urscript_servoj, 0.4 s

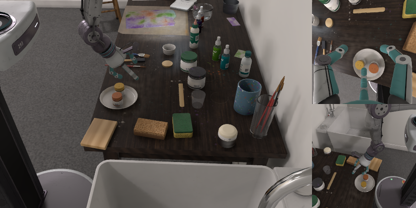R joints -32 78 117 -48 148, 394 212 893, 46 29 -84, -31 -83 -46, 75, tips 0 -45 123, 38 22 123, -38 22 123. Torso joints 828. Camera 550 -728 1558, -5 75 -66, 100 6 -1
servoj([-0.5635, 1.3556, 2.0382, -0.8291, 2.5754])
rq_move(94)
set_thumb([0.000, -0.045, 0.123])
set_index([0.038, 0.022, 0.123])
set_middle([-0.038, 0.022, 0.123])
set_torso([0.828])

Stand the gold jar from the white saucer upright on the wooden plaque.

servoj([-0.7062, 1.4778, 2.0128, -0.8876, 2.5758])
set_thumb([0.000, -0.044, 0.123])
set_index([0.039, 0.022, 0.123])
